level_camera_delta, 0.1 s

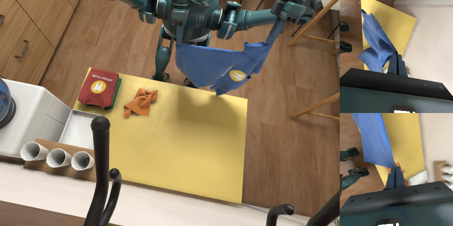R 74 609 514, 3 88 -47, -23 -45 -86, 2. L 386 521 459, -18 85 -50, -12 -52 -84, 2. Base. Camera 1796, 6 94 33, 100 -6 0

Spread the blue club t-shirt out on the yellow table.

R495516478496500501502 L494517473498500501499 B500500500
